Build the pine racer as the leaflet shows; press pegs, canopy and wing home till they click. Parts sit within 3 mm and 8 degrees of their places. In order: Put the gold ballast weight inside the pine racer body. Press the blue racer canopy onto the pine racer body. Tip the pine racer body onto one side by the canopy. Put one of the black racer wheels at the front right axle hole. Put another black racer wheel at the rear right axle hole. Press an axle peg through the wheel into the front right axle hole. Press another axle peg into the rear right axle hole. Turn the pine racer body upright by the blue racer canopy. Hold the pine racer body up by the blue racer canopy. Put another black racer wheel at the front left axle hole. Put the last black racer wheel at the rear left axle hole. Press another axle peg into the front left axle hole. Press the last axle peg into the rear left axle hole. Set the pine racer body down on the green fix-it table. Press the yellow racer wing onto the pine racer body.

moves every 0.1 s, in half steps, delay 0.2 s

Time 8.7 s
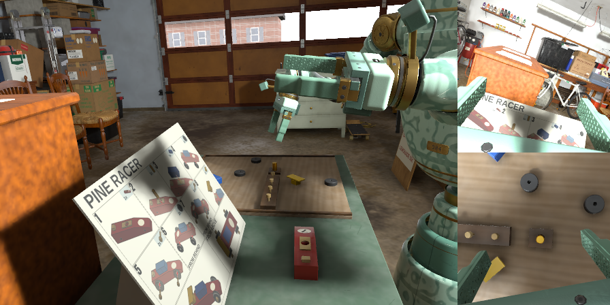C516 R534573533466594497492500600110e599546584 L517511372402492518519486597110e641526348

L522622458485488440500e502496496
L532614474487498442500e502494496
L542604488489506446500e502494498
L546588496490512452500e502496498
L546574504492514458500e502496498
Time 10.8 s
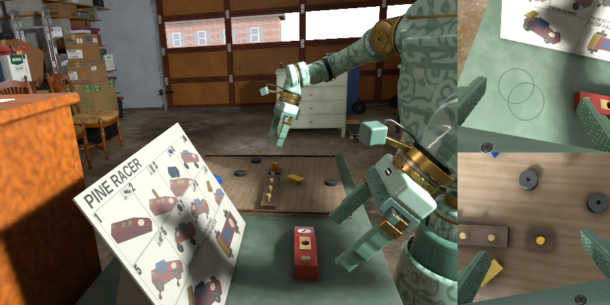C516 R534579533466594499492499600110e592527594 L536568362436576513520500598110e643529347

hold
R502498502
R502500500500500500500
R500500500
R500508502500500500460
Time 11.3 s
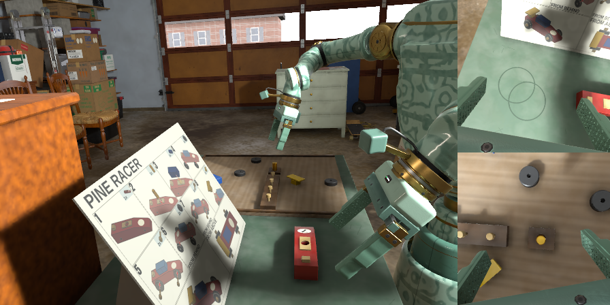C516 R534580533466594497492500600110e587513597 L536570362436575513520500598110e643533346

R498530504500500500460
R498550506500500500460
R496560508500500502460
R498556508500500502462
R500542504
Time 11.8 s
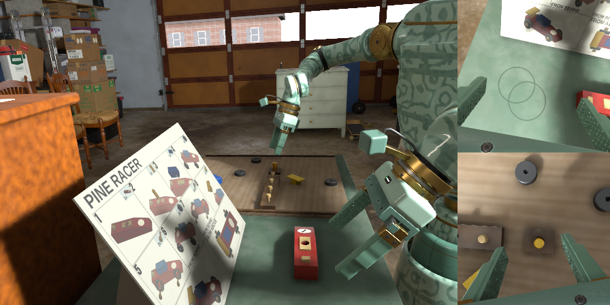C516 R533588534466594497492500600051e587517596 L536570362436575513520500598110e643533346

R500530502
R500526500
R502522500
R502512500
hold
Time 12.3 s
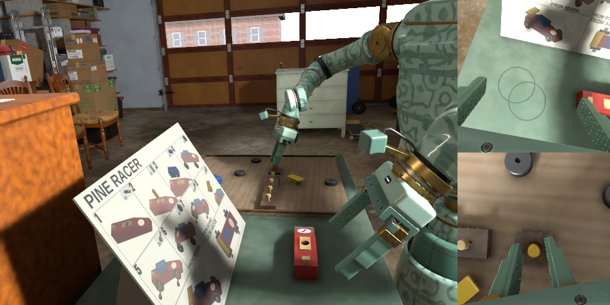C516 R533598535466594497492500600028e589525595 L536570362436575513520500598110e643533346

R500500500
R500500500500500500472
hold
hold
hold
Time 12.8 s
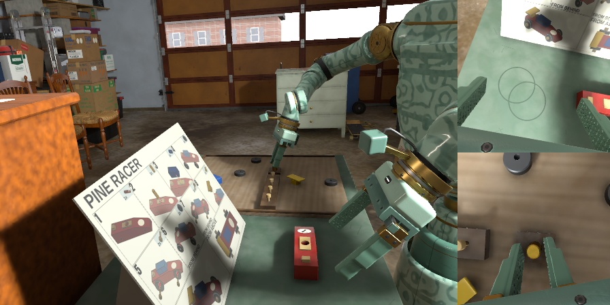C516 R533599535465594497492500600015e589526595 L536570362436575513520500598110e643533346

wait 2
R500472500
R500448494
R502442460500492500500
R505452422500486500500
R503472396500482500500
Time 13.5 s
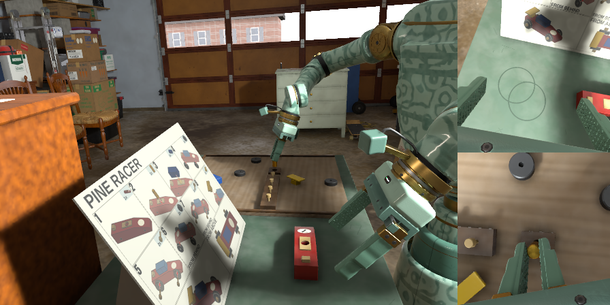C516 R533592534465594497492500600015e588523595 L536570362436575513520500598110e643533346

R503488386500482500500e461608416
R503494382500482500500e457596404
R505492382500482502500e457576400
R505494382498482502500
R507494382498482500500
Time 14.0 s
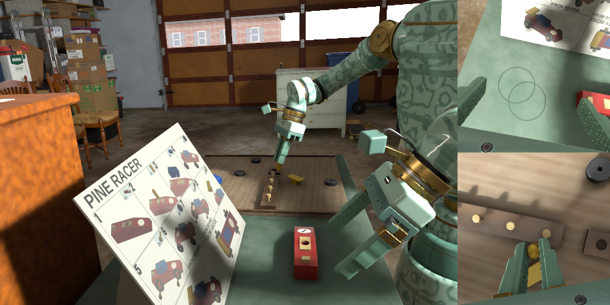C516 R533587505467594492475499597015e579545579 L536570362436575513520500598110e643534346

R507494382500482500500
R505494382500482500500e471528392
R505496384498482500500e479522394
R507496384498482502500e483514396
R507494384498482502500e487506396
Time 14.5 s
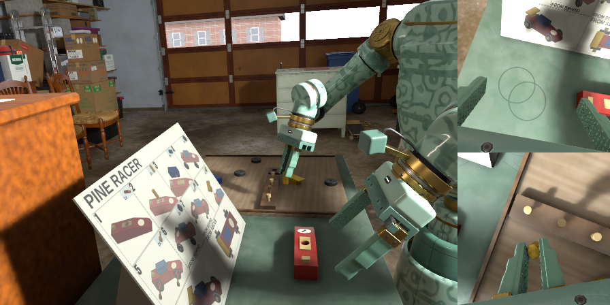C516 R534586474469594487460499592015e568556551 L536570362436575513520500598110e643533346

R507494384498482500500e491500396
R507494384498482500500e495492398
R507496382498482500500e499486400
R505500384498482502500e503480402
R505506386498482502500e507478406
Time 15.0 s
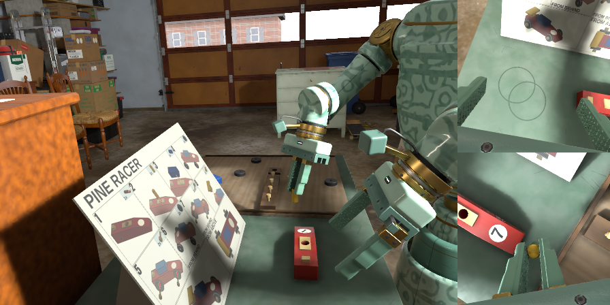C516 R534585443471594482445499584015e564557523 L536570362436575513520500598110e643534346

R505514398498484500500
R505520416498486500500
R502514452
R500506484
hold
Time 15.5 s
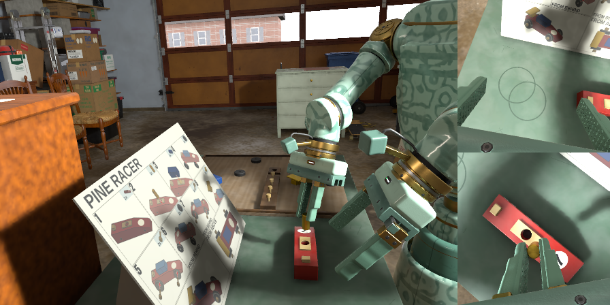C516 R535588417474594479434499575015e566551499 L536570362436575513520500598110e643534346

R500502504498500500500
hold
hold
R494508488
R490518478
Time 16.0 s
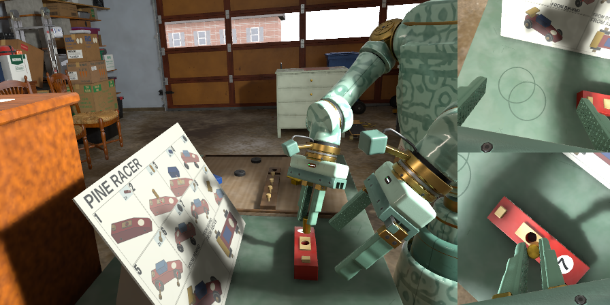C516 R535589416474594477434500575015e566551498 L536570362436575513520500598110e643534346

R494518482
R500514492
R500512500
R500514502
R500516502
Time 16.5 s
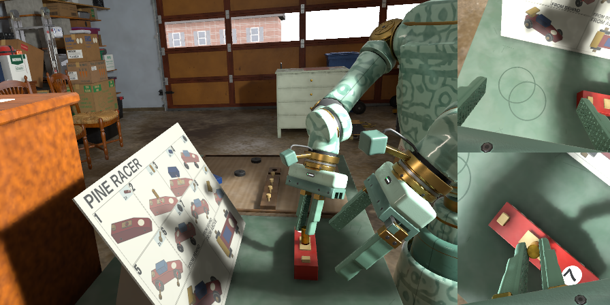C516 R533593413474594477434500575015e567549494 L536570362436575513520500598110e643534346

R502516500
R502510500
hold
hold
R500498502
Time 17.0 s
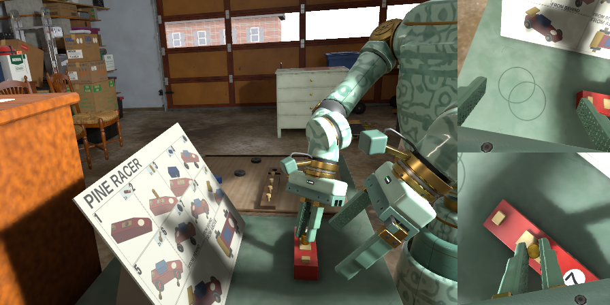C516 R533596413474594477434500575015e568550495 L536570362436575513520500598110e643534346

hold
R500504500
R500510500500500500512
R502508500
hold
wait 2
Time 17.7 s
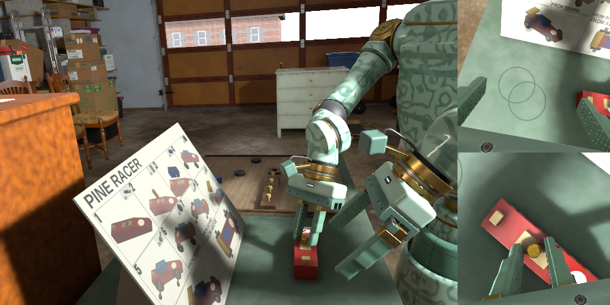C516 R533598413474594477434500575027e568551495 L536570362436575513520500598110e643534346

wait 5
R500474502
R498454508500500500540
R484452536500500500540
R465464568500502500535
R455480588
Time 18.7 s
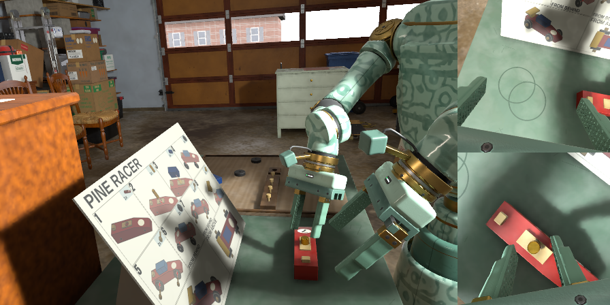C516 R533592414474594477434500575057e567550495 L536570362436575513520500598110e643534346

R451494596
R451500598500500500500
R449500598500502502500
R451502598e493508580
R449502596500502500500e497504578
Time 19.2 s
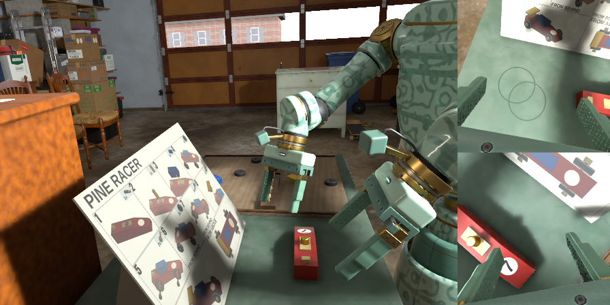C516 R522588437473593477434500575076e561552514 L536570362436575513520500598110e643534346

R451502596500502500500e499498578
R451498596e499492576
R451500598500502502500
R451500596
R451502596
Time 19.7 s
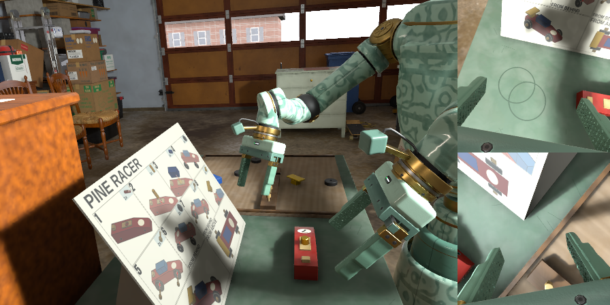C516 R509588463472593477435500576076e560552535 L536570362436575513520500598110e643533346

R451500596498502500500
R449500596498502502500
R451500596
R451502596500502502500
R451502596
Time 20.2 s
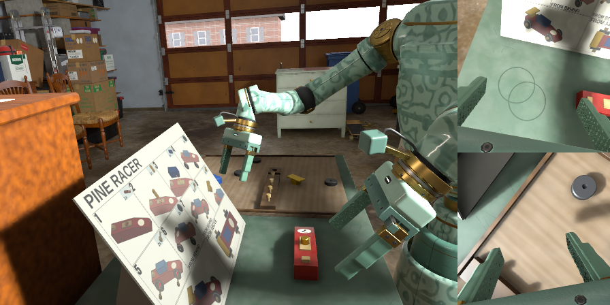C516 R497589488471593476436500577076e562548552 L536570362436575513520500598110e643534346

R451506596e508490530
R453510594500502502500
R457518584
R463518568500502502500
R480512540
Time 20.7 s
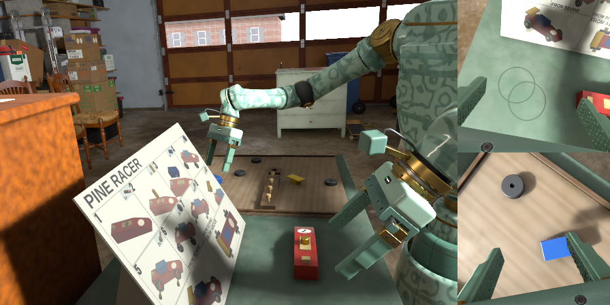C516 R485591513470592476437500578076e564544562 L536570362436575513520500598110e643534346

hold
hold
hold
hold
R506518494500498500491
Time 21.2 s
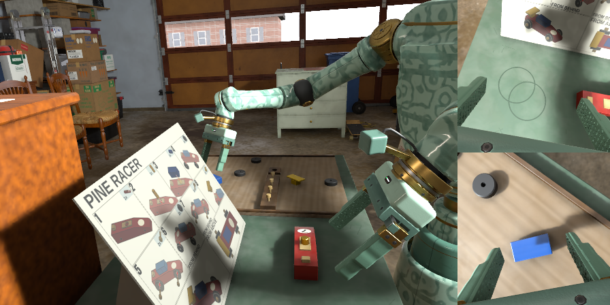C516 R481593520469592476438500578076e564543563 L536570362436575513520500598110e643534346

R510536490500496500500
R508538492500496500500
R504528498
R502524500
R502524500
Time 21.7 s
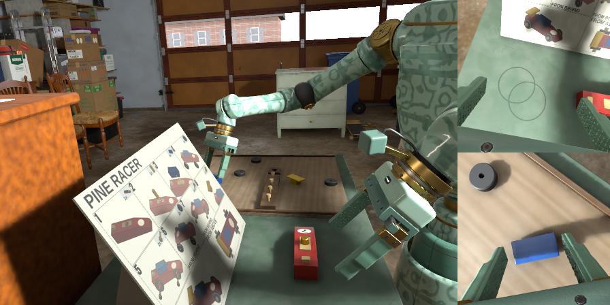C516 R482599519470592475436500577067e565546562 L536570362436575513520500598110e643534346

R500516500
hold
hold
R502498500500500500460
R502500500500500500460
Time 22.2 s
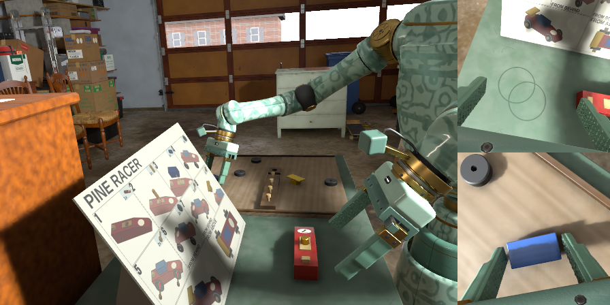C516 R482603519470592475436500577067e565547560 L536570362436575513520500598110e643534346

R500500500500500500460
R500498502500500500490
R500498502500500500490
R500498500500500500490
hold
R502500500
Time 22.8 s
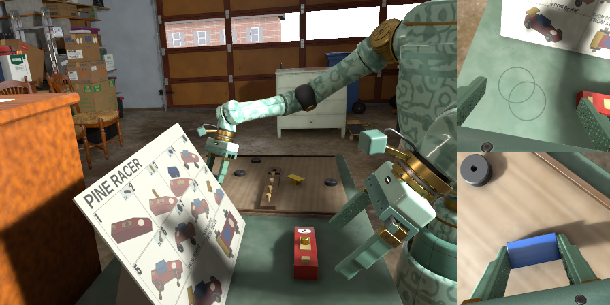C516 R482603519470592475436500577054e565547560 L536570362436575513520500598110e643534346

hold
hold
hold
R500478500
R504456496500502500500
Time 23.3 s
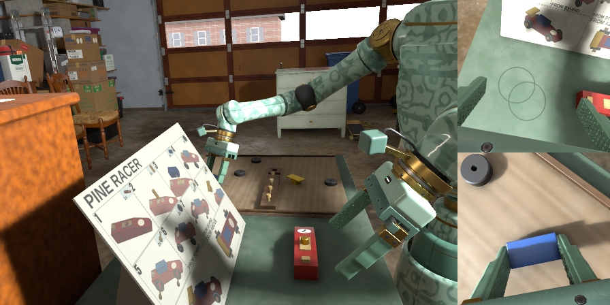C516 R482603519470592475436500577054e566547560 L536570362436575513520500598110e643534346

R516442470500510500500
R535444442500518498500
R547460418500522498500
R553480408498522500500
R555490403498522500500
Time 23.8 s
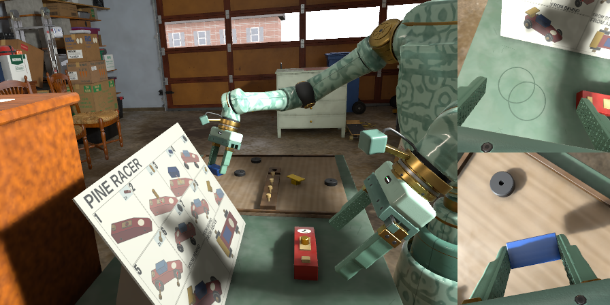C516 R487592511468592479443499582054e565545562 L536570362436575513520500598110e643534346

R555492403500522498500e494526448
R555490403500522498500e495526438
R557492405500522500500
R557492407500522500500
R555492405500522498500
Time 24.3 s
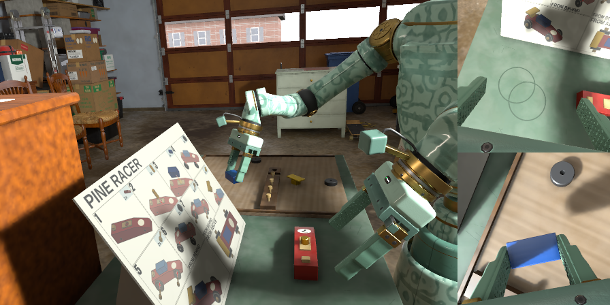C516 R500590485464592485461500592054e564550552 L536570362436575513520500598110e643534346

R555494405498522498500
R555494405498522500500
R557494405500522500500
R557494405500522500500e517512396
R555496405500522500500
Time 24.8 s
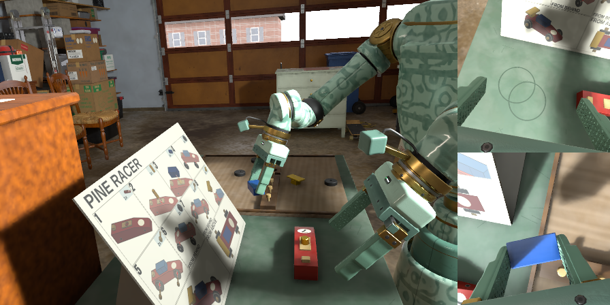C516 R514588460462592492480500598054e562555531 L536570362436575513520500598110e643534346

R557496405500522498500
R557494405500522500500
R557496405498522500500
R557502407498522500500
R557506409500522500500
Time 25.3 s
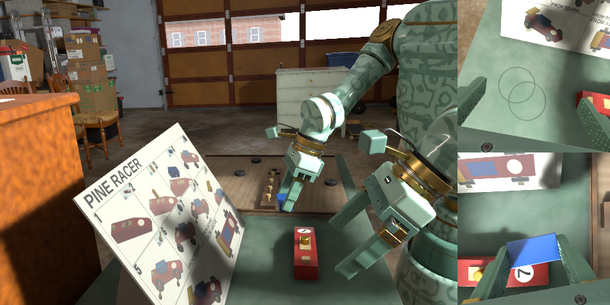C516 R528587434461592501501500600054e568555504 L536570362436575513520500598110e643533346

R551514416500520500500
R543518430498516500500
R524514460498508500500
R508504486 L500498502
hold
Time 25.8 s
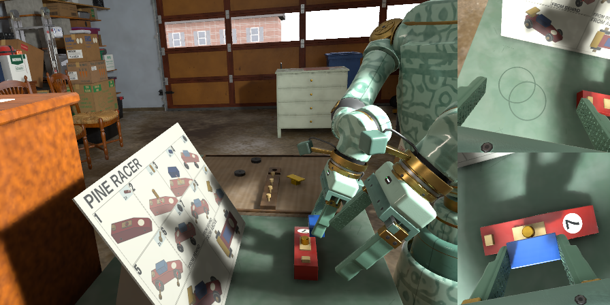C516 R540591413462592508518499598054e577547480 L536570362436575513520500598110e643533346

hold
hold
R500500500500502500500
R486502504
R462502508
R456504510
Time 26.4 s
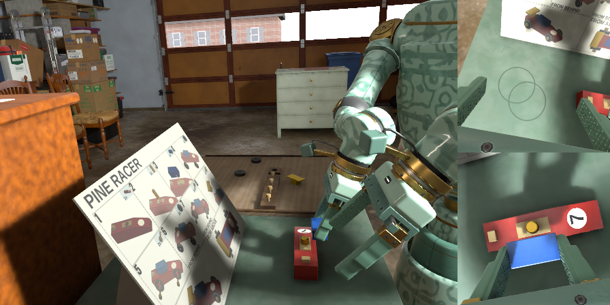C516 R540591412462592508519500598054e578546478 L536570362436575513520500598110e643533346

R474506506
R494510502
R502514500
R502516500
R502514500
